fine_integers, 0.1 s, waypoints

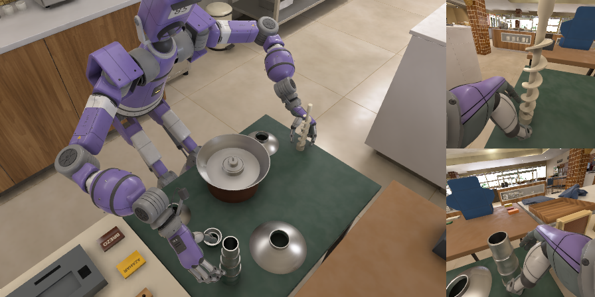R 685 -383 144, 41 53 -74, 79 -62 0, 77, tips 15 1 124, 21 93 125, 4 93 125, -12 93 122. L 599 229 27, 25 -55 -80, -91 -41 0, 36, tips 15 -12 124, 15 -82 126, 6 -44 74, -10 -41 66. Base. Camera 946 -652 977, -44 51 -74, 77 64 -1
68463,-38292,14377,-24036,-11686,-9213,7721,1503,70,12396,2099,9297,12515,406,9285,12531,-1241,9350,12166,59918,22851,2739,22594,-14622,7546,3590,1483,-1218,12423,1496,-8239,12562,608,-4379,7436,-977,-4056,6631,0,0,0

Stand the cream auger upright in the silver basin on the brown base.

68420,-38306,14479,-24028,-11688,-9221,7776,1518,35,12394,2100,9221,12605,402,9304,12531,-1245,9315,12166,60208,22280,1940,22578,-14671,7633,1463,1583,-3018,12223,1596,-6339,12362,608,-4379,7136,-977,-4056,6431,16,-51,0
